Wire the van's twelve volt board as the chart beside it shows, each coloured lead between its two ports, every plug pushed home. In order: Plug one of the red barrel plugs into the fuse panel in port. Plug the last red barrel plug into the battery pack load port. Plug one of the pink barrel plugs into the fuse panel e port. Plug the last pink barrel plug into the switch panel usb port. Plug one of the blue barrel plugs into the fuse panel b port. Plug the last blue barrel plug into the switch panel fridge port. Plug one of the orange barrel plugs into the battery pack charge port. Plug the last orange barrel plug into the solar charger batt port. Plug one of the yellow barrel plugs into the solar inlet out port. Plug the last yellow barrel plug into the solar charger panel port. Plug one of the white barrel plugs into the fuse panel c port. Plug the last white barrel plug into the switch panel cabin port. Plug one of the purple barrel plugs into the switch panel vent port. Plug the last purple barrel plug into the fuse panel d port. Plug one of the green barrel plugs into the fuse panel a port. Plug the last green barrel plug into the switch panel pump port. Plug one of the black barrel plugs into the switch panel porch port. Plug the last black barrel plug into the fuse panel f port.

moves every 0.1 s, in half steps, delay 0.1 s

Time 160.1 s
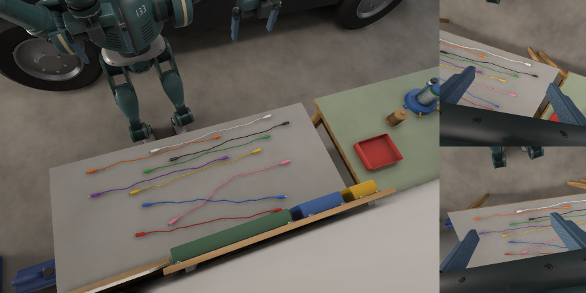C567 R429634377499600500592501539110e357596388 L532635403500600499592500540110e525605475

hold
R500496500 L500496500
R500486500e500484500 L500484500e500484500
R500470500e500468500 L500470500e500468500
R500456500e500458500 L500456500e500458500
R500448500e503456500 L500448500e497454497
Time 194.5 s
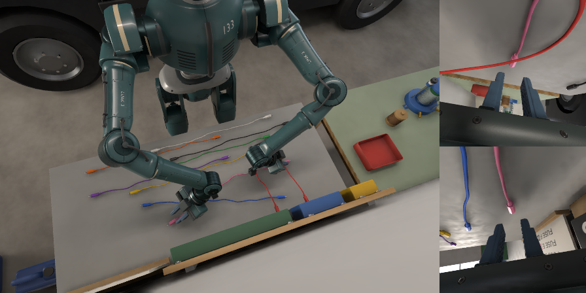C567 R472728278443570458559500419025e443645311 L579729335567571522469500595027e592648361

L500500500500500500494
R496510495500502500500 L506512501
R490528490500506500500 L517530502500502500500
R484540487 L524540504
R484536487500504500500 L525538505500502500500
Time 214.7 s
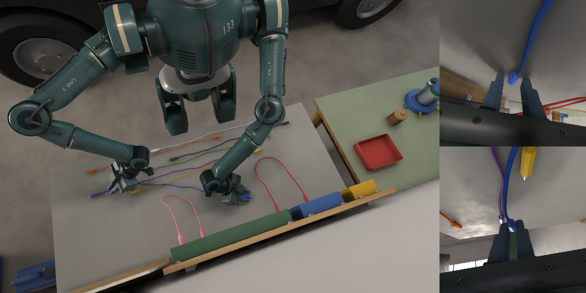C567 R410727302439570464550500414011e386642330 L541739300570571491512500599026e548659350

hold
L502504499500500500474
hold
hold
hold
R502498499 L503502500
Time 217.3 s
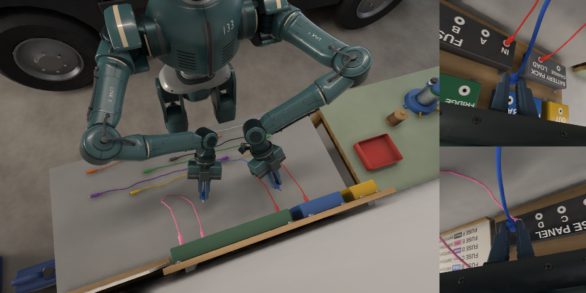C567 R500711293501571429600502504011e437637309 L558692299543571444579501561011e594618362

R605522483500466497500 L527464498500532503500
R587526477500474497500 L521470501500526503500
R558526473500484497500 L513482500498518501500
R529520476500492497500 L507492499
R510512487 L502498499500502500500
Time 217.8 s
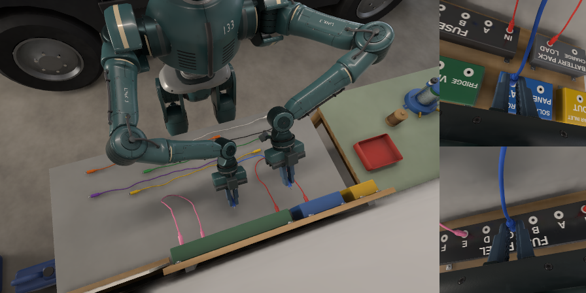C567 R525716288520570432595501530011e450640311 L565683299526571434592502539011e606612375

R502506496
hold
hold
R499500498
hold
R506504495
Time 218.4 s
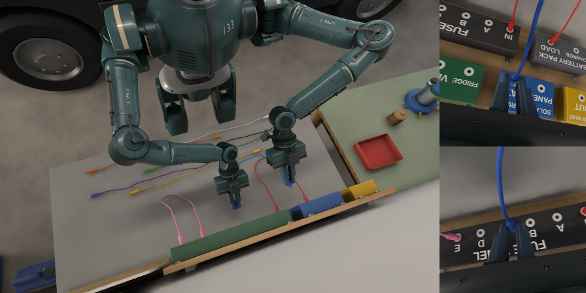C567 R526718286522570432595500531011e451641311 L565683298525571434592502538011e606612376

R519510492
R535518486
R549522478
R544518472502498499500
R530510470
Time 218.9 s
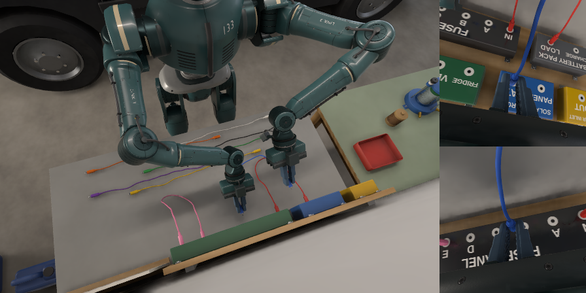C567 R532721284522570432595500531011e457644313 L565683298525571434592502538011e606612376

R514504473
R508500481500500500500
R505498478
R509494467497500500500
R505490459
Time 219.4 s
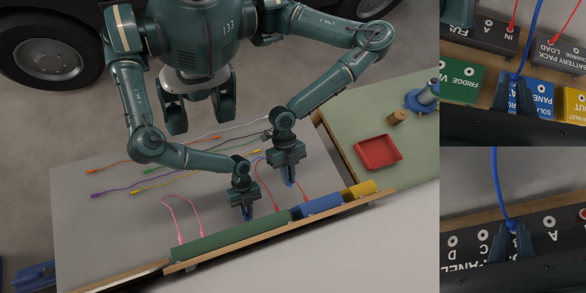C567 R537723277522571433595500531011e460646314 L565683298525571434592502538011e606612376

L502500499
R500492482
R498496491494502499500
R499498496
R499498496497502500500
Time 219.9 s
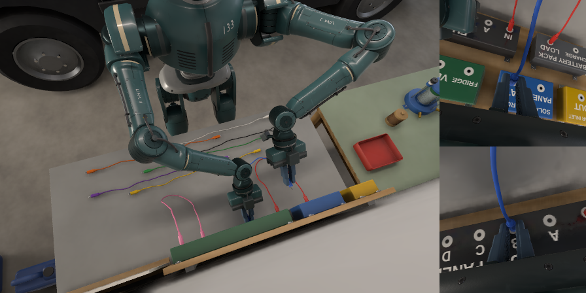C567 R539723275523572434595500532011e461646314 L565683299525571434592502538011e606612376

R499498496
hold
hold
R500500500500500500500
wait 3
R500500500500500500515
hold
hold
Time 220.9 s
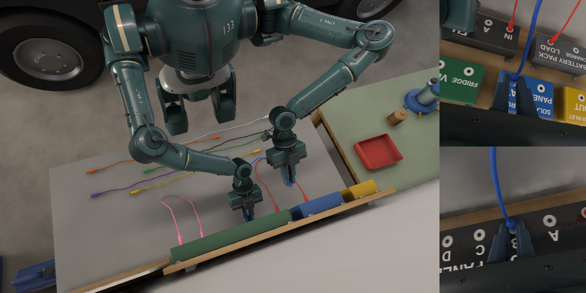C567 R539723275522571433595500532014e461646314 L565683298525571434592502538011e606612376

hold
R500496503
R495486509500502500500
R487478519 L497498500
R476474530499502498500 L488496502500502500500
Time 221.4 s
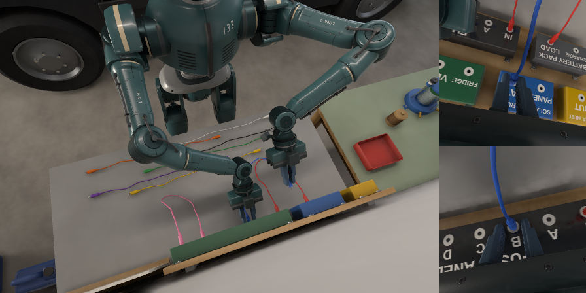C567 R538722276522571433595500531026e461645314 L565683298525571434592502538011e606612376

R458478534500502497500 L478492502502504499500
R440494531502504496500 L463488502500506497500
R431510520502506496500 L455488498500508497500
R435518512502508496500 L456494490500508497500
R448518506500506497500 L469502484502506499500
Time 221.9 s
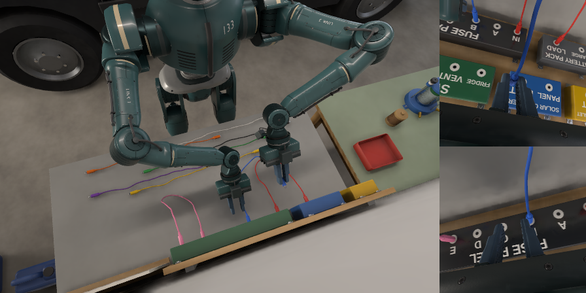C567 R526719283522571433596497529026e450642311 L558681299524571433594501534011e603611373

R468512503 L485510481
R488506502500502500500 L497510484500502500500
L502506490
hold
R500500500
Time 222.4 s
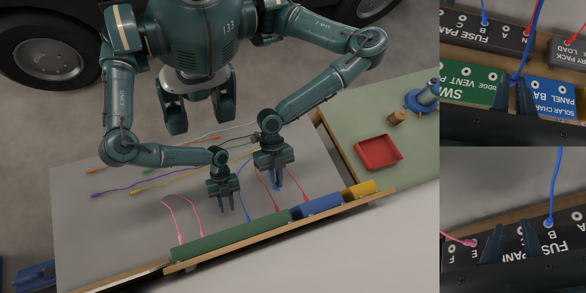C567 R519721284521571432597496526026e444643310 L554682295522571433595500532011e600612369

hold
hold
hold
hold
hold
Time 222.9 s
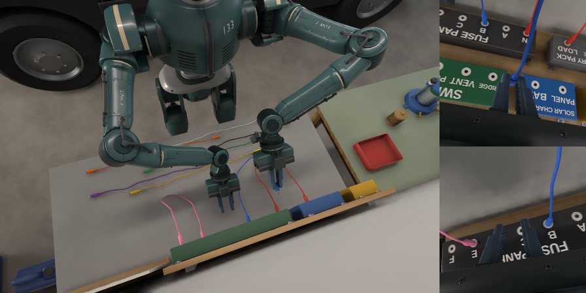C567 R519721284521571432597496525026e444643310 L554682295522571433595500531011e600612369

hold
hold
L491508486
L482514471499500498500
L473522455496500498500
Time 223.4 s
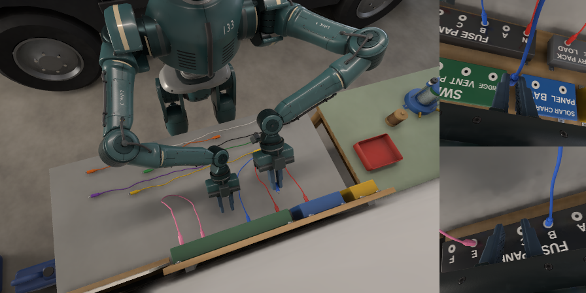C567 R519721284521571432597496525026e444643310 L553683294522571433595500532011e599612368

L471522446
L483518451
L498506460
L506500472
L506500479
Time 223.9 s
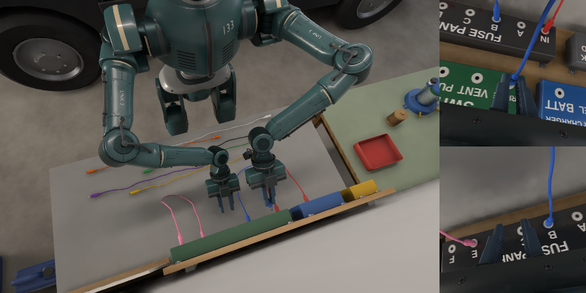C567 R519721284521571432597496525026e444643310 L549687282523570432595500532011e591617360

L510498474497502500500
L516494463
R500502500 L516492466496500498500
L512494477
L509496485
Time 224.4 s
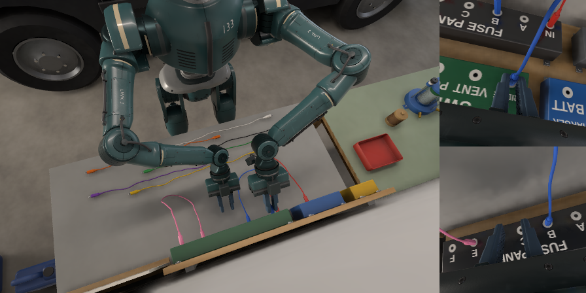C567 R519721285521571432597496525026e444643310 L550688278521571433595500531011e590617360

L504498492
L502498493496500498500
L502498493
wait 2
L500500500500500500500
hold
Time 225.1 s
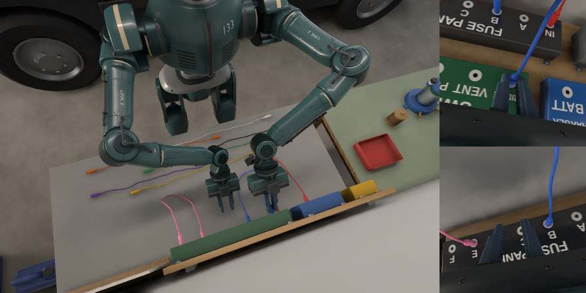C567 R519721284521571432597496525026e444643310 L550688278523570432595500531011e590618359

hold
hold
L499502498500500500521
hold
L500500500
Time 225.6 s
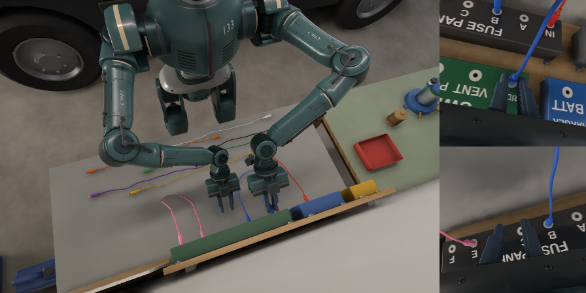C567 R519721284521571432597496525026e444643310 L550688278523570432595500531018e590618359

hold
hold
hold
L500496503
L498484510497500500500
R494500502500502500500 L493474524497498500500
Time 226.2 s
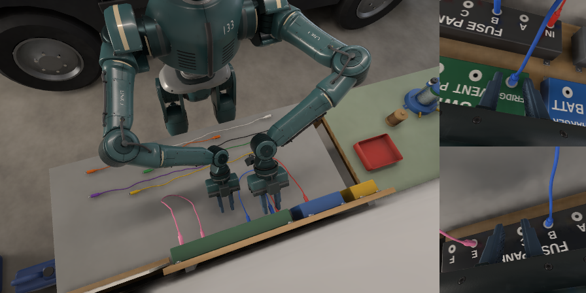C567 R519721284521571432597496525026e444643310 L550688278523570432595500531032e590617360

R479498509500506500500 L490468544500492500500
R460498517500512500500 L491472562500484500500
R435498528499522498500 L496488568500474500500
R415498536500528497500 L499504568502466499500
R407498538502530499500 L498516567502462499500
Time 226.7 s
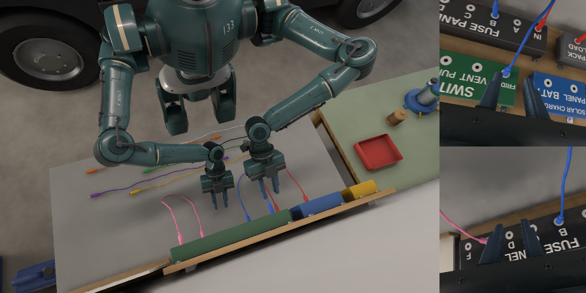C567 R511721288515570431598495517026e440644310 L548681290530569434591501541032e592613362

R404496537500532500500 L495522566502460499500
R401496537500534500500 L492524563502460499500
R401496537500534500500 L488526561500460500500
R400498536501534502500 L483528561499460498500
R405498532500532503500 L480530561502462499500e453524471
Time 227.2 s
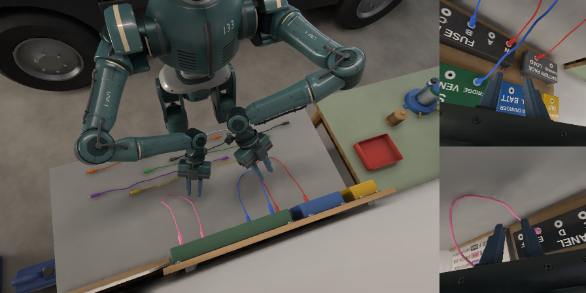C567 R488720297498571429599494491026e426645311 L547686306549570447574500568032e584617356

R405496529500532503500 L480532558502460499500e440508471
R403496530500534503500 L479532556502460499500e434496474
R405498529501534502500 L476530556502460499500e433492478
R406498528501532502500 L476530556500460500500e441502481
R406498528500532503500 L476532556500460500500e446508485
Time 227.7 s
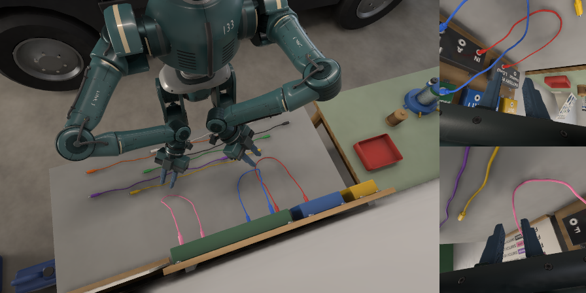C567 R463719305477571433592495462026e412647315 L541694322564570468545499589032e569619349

R404500527500532503500 L476532556502460499500e450512487
R404502527501532502500 L472532554502460499500e457522489
R405500526501534502500 L466530554501460502500
R405502526501534502500 L464532553501462502500
R404502527501532502500 L457532551498462501500
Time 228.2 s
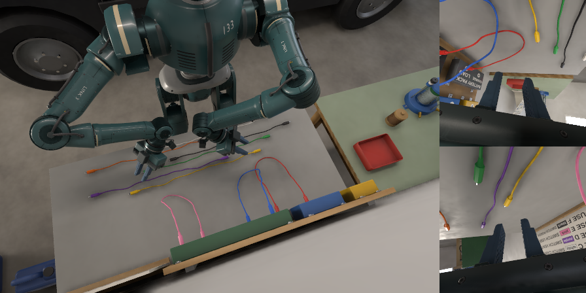C567 R438719313458571443578496437026e396646323 L534703336571570494511498599032e557624346

R404502527501532502500 L448532550498462501500
R405502526501534502500 L440532549498462501500
R405502526503534503500 L432536546497460500500
R405502526503532503500 L425538544497462500500
R407504525501532502500 L419538543497462500500
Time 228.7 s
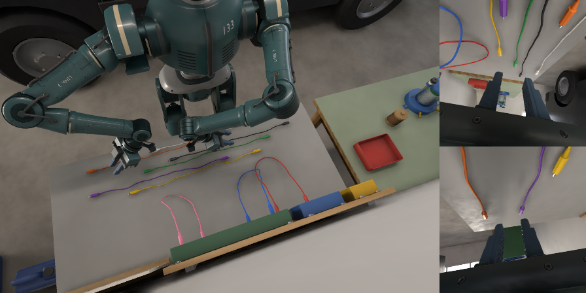C567 R411719320441571461553498415026e378642338 L519712351568570521471498596032e547636345

R410512522501530502500 L425544538496466501500e456564513
R425526515503524500500 L446552529496474501500
R444536507502516499500 L471556521498482501500
R464538501 L493548511
R480532498 L505534506
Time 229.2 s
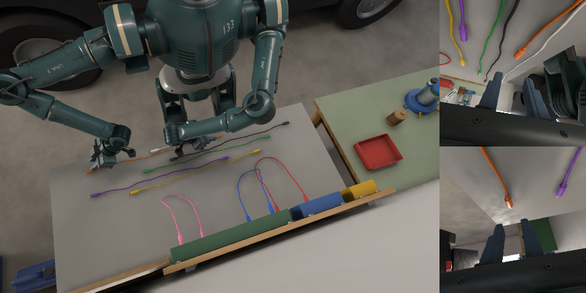C567 R390724325433571478532500405026e369638351 L503724360560571538446500584032e537651348

L506518501
hold
hold
R500500500 L500498500500500500500
R499504498 L503504503
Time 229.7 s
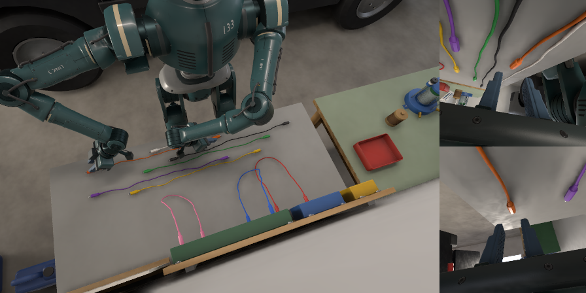C567 R387728325433571478531500405026e369639350 L503729361559571538446500584032e537654349

R493516498 L510516510
R488528495 L516528516500498500500
R484540493 L522538521
R484540493e508520491 L524540519e520534509
R486532496e505518496 L519534513e519534510
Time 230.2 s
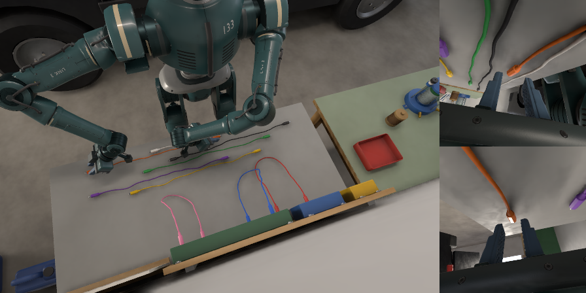C567 R384735324433571478531500405026e371640348 L507735364559571539445500583032e539656349

R492520496e502512499 L509520508e513526510
L504508505
hold
hold
R500502500500500500474 L503504503500500500468
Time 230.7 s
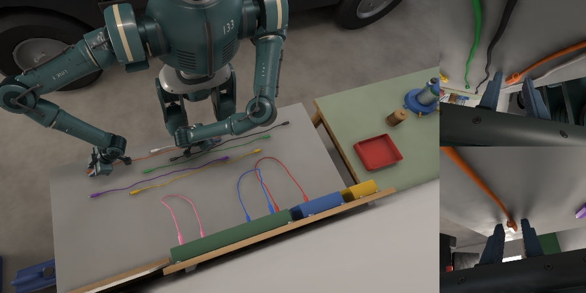C567 R383738323433571478531500405026e371643348 L509738365559571539445500583032e542661351

hold
R499502498
hold
L505504496
hold
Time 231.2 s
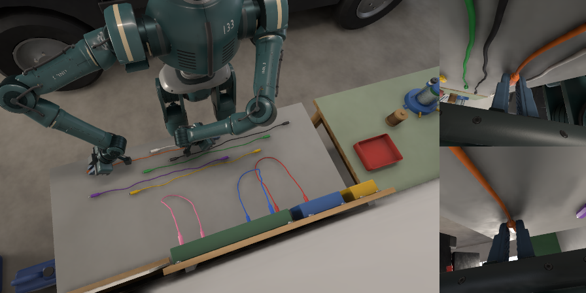C567 R383738323433571478531500405011e371643348 L509738366559571539445500583011e542662351

R502496499 L503500495
R507484499500498500500 L504488492500502500500
R520470496498496501500 L508472488500506500500
R542456494498492501500 L523456484500512500500
R565450488500484500500 L543450477499518498500
R586450481500478500500 L566454469499526498500
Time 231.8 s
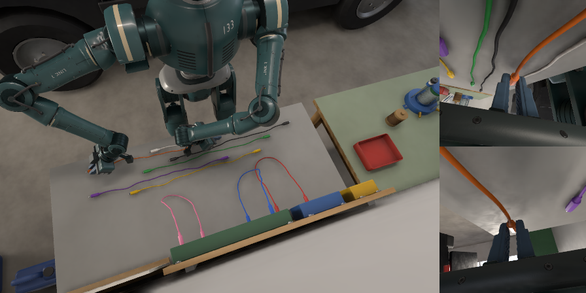C567 R386734323433571476533499406011e371642349 L510735364560571537447500585011e544658349

R599456478500474500500 L580460465502530499500
R602462476497474500500 L583466466502532499500
R605462476497472500500 L583468466500532497500
R604464479499472498500e556512439 L577470468499532498500
R606464481499472498500 L574472468500532500500
